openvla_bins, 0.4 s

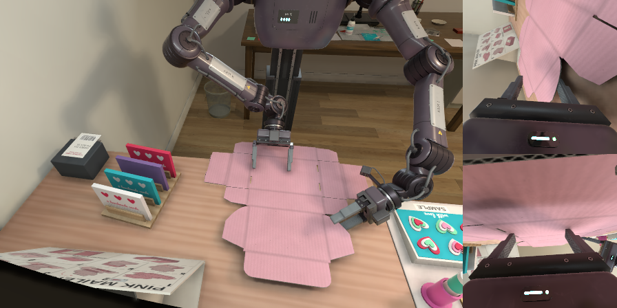R 134 41 846, -8 98 -15, 99 7 -9, 104. L 278 182 660, -85 52 11, 42 54 73, 70. Base. Camera 1498, -2 -71 -71

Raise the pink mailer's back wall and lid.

128 128 128 128 128 128 242 125 107 117 113 149 157 161 128 128 128
